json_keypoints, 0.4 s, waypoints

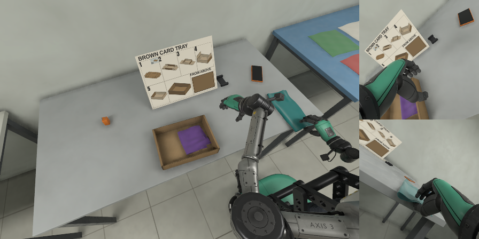R 368 -124 813, 71 -2 -70, 70 -1 71, 13, tips 16 34 123, 21 62 125, 4 64 125, -13 61 122, -28 63 109. L 503 256 966, 0 0 -100, -100 3 0, 60, tips 15 -9 124, 21 -84 125, 4 -84 125, -13 -85 122, -28 -87 109. Base. Camera 203 612 1601, 49 -16 -86, -38 -93 -4
{"right": {"points": [282.7, -121.5, 896.9, 356.3, -123.8, 800.7, 379.7, -124.2, 824.4], "thumb": [15.6, 34.5, 123.2], "index": [20.9, 61.6, 124.7], "middle": [3.8, 63.9, 124.8], "ring": [-12.7, 61.4, 121.6], "little": [-27.7, 63.1, 109.5]}, "left": {"points": [503.8, 255.7, 1085.8, 463.6, 257.3, 965.9, 543.4, 254.9, 965.6], "thumb": [14.7, -9.0, 124.2], "index": [21.0, -84.0, 125.2], "middle": [4.2, -83.8, 124.9], "ring": [-12.7, -84.6, 121.7], "little": [-27.8, -87.3, 109.3]}, "base": [0.0, 0.0, 0.000]}

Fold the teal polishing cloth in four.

{"right": {"points": [277.4, -121.5, 895.7, 353.4, -123.8, 801.9, 372.0, -124.2, 820.7], "thumb": [14.8, 37.2, 124.0], "index": [21.0, 57.0, 125.0], "middle": [3.8, 57.0, 125.2], "ring": [-12.7, 56.2, 121.6], "little": [-27.8, 55.9, 109.5]}, "left": {"points": [503.9, 255.8, 1085.7, 463.5, 257.4, 965.9, 543.7, 255.0, 965.6], "thumb": [14.7, -8.9, 124.1], "index": [20.9, -84.7, 125.2], "middle": [4.2, -84.0, 124.9], "ring": [-12.7, -85.3, 121.7], "little": [-27.7, -87.3, 109.3]}}
